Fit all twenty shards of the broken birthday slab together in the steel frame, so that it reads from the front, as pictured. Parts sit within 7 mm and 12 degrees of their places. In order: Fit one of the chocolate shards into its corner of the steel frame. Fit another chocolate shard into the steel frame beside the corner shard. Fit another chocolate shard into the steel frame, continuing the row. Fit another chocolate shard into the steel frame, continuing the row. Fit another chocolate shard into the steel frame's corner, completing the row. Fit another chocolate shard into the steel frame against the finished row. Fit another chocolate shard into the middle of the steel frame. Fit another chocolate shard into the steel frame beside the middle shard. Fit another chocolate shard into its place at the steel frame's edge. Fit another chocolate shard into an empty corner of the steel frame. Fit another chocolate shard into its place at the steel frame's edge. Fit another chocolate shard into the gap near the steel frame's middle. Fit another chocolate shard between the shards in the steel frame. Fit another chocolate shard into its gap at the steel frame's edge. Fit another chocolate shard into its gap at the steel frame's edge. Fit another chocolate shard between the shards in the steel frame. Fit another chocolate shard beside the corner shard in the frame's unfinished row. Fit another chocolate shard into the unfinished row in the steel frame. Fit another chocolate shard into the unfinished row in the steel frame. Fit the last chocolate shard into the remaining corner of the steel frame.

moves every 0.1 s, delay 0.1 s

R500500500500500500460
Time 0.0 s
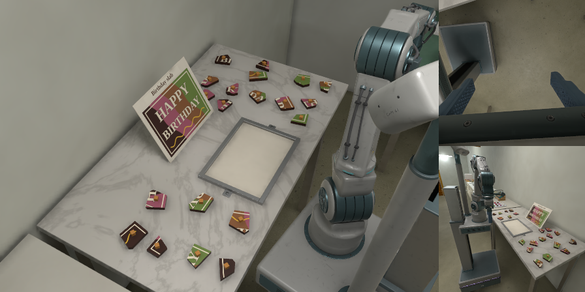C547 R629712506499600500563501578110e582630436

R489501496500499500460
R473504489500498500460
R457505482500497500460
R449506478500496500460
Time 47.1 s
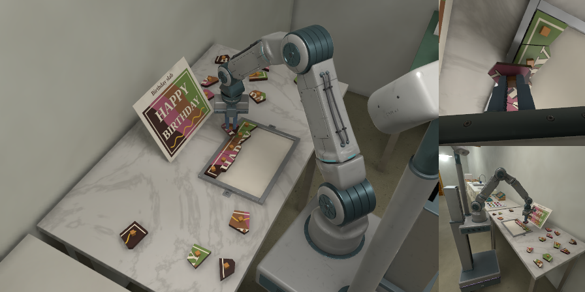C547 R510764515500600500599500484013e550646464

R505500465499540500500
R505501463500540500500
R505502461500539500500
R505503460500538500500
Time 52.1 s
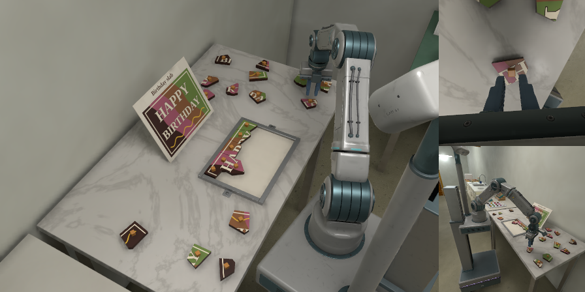C547 R586768566500600499599500488020e587665490

hold
hold
R500509500
R500517500500499500500
R500523499
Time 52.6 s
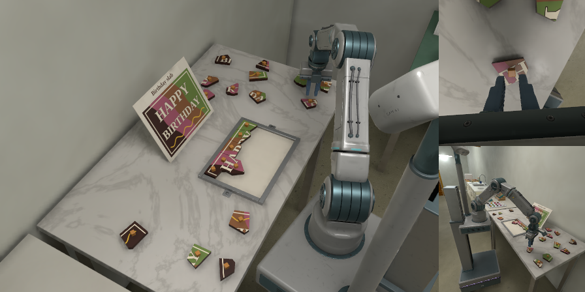C547 R586770566500600500599500488020e587667492

R500520500
R500513500
hold
R500500500
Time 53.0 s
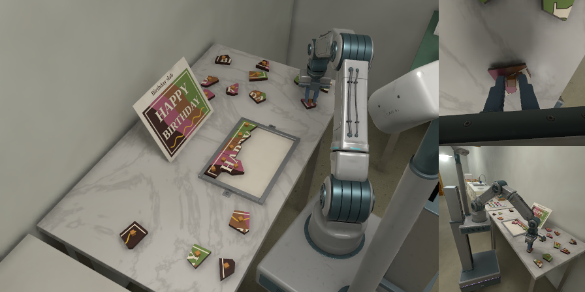C547 R586777566500600499599500489020e587669493

hold
hold
R500500500500500500492
hold
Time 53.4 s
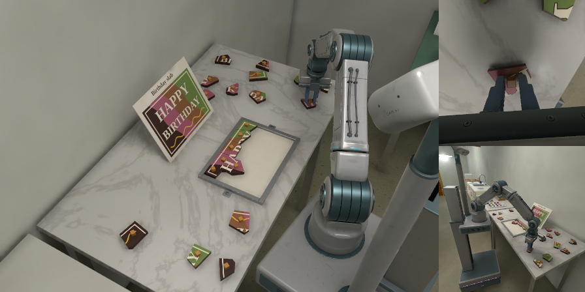C547 R586777566500600499599500489020e587669493

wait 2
R500499500
hold
R500494500
R500486500
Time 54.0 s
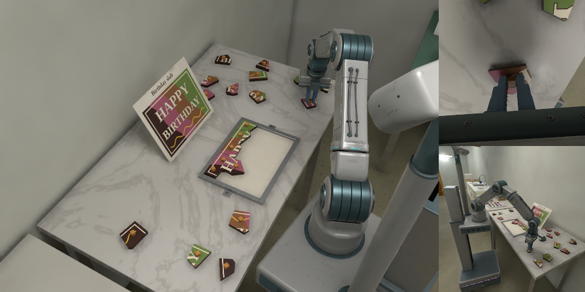C547 R586776566500600499599500489013e587669493

R494476493500497500500
R485470480500494500500
R474473465500490500500
R465482454500487500500
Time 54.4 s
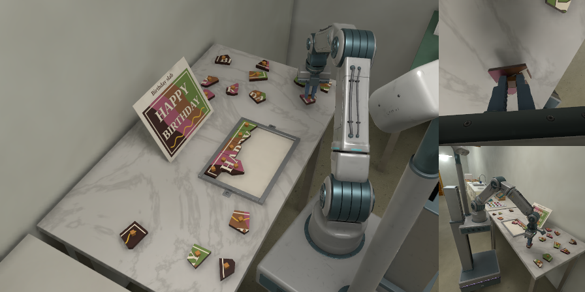C547 R581766559500600500600500496013e585659486

R460492448500485500500
R457497445500483500500
R458499445499482500500
R458500445499480500500
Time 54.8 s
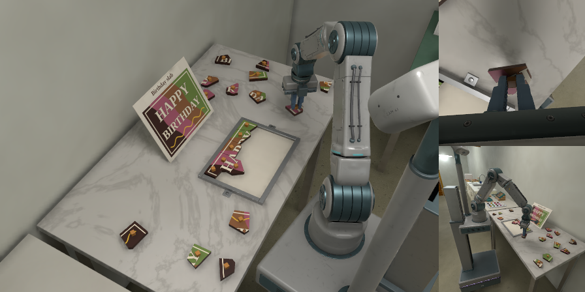C547 R564764538500600500598500519013e578647473

R458500446499480500500e489482474
R458500445500481500500e489484474
R458500445500482500500
R457501445500483500500
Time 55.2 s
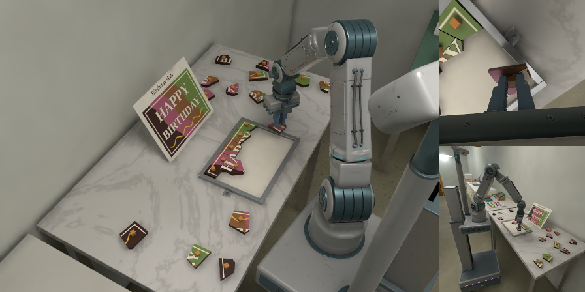C547 R547764516500600500589500545013e573640462

R459504448499485500500
R463508452499488500500
R472513463499491500500
R483517477500494500500
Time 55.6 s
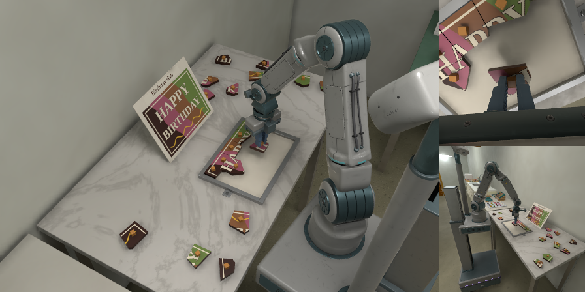C547 R532767497501600500580500560013e565638457

R493515490
R498508498
hold
R500500500
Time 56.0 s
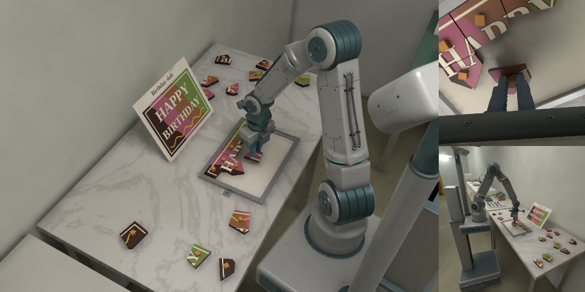C547 R530771494501600500579500562013e563639458

R500500500
hold
R500502500499500501500
R500506500
R500509500
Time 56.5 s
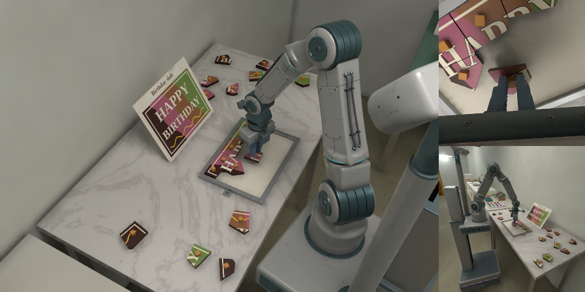C547 R530772494500600499579501562013e563640460

R500510500
R500509500
R500507500
R500504500
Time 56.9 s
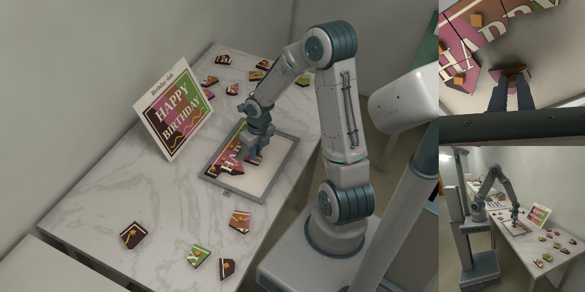C547 R530775494500600499579501562013e562642462

hold
hold
R500500500500500500507
hold
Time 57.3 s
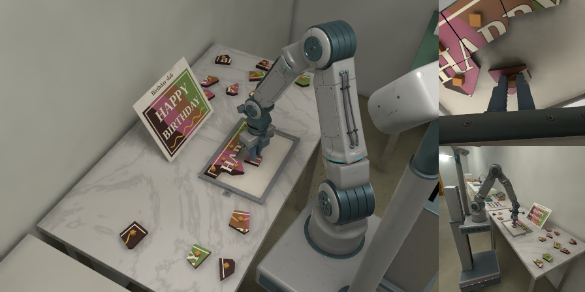C547 R530776494500600499579501562015e562642462

hold
hold
R500495500
R500485501500501500500
R501477512500504500500
